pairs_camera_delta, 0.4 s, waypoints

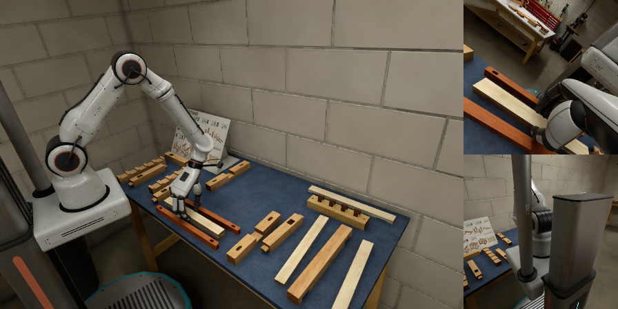R -172 246 1197, 10 88 46, -67 40 -62, 30, tips 21 42 176, 33 93 178, 9 93 177, -14 61 79, -31 60 72. Base. Camera 804, -10 -87 -47

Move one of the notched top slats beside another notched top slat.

position x=+0 y=+0 z=+0 rotation rx=+0.1 ry=+0.0 rz=+0.0 grip=+5 thumb thumb_x=+0 thumb_y=-3 thumb_z=+0 index index_x=-1 index_y=+3 index_z=+0 middle middle_x=+0 middle_y=+3 middle_z=+0 ring ring_x=+0 ring_y=+0 ring_z=+0 little little_x=+1 little_y=+0 little_z=+0
